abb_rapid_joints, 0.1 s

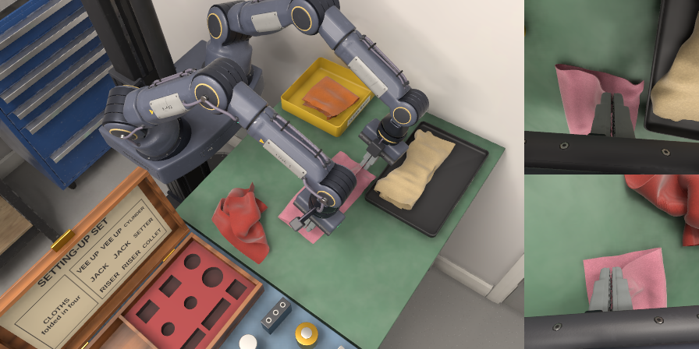R joints -27 67 -38 59 12 80 97, 559 -125 49, -27 -8 -96, -96 9 26, 2. L joints -12 63 -18 55 11 79 85, 577 111 48, -27 -23 -93, 96 -13 -24, 2. Torso joints 525. Camera 889 -548 1091, -41 38 -83, 78 62 -10
T_ROB_R: MoveAbsJ [-27.3,66.5,-37.9,59.3,11.7,79.6,97.4], vmax, fine, tool0;
T_ROB_R: g_MoveTo 1.9;
T_ROB_L: MoveAbsJ [-12.5,62.9,-17.7,55.2,10.5,79.4,85.3], vmax, fine, tool0;
T_ROB_L: g_MoveTo 1.9;
Set_torso [525.1];

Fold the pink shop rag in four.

T_ROB_R: MoveAbsJ [-27.1,66.8,-37.9,58.8,11.7,79.8,97.4], vmax, fine, tool0;
T_ROB_R: g_MoveTo 0.0;
T_ROB_L: MoveAbsJ [-12.1,63.6,-17.6,53.9,10.6,80.4,85.4], vmax, fine, tool0;
T_ROB_L: g_MoveTo 0.0;
